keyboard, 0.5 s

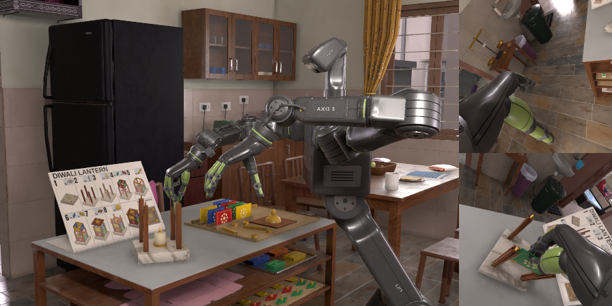R -176 373 1754, -6 100 1, -96 -6 -26, 0, tips 15 40 125, 24 54 126, 6 55 125, -10 43 57, -22 42 52. L 15 249 1232, 0 100 0, 100 0 -4, 96, tips 15 12 123, 21 -106 124, 4 -106 125, -13 -107 122, -28 -104 102. Base. Camera 574, 0 12 99, 100 -1 0

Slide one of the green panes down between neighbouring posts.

R> f66 thumb 0 -1 0 middle 0 1 0 ring 0 -1 3 little 0 0 1
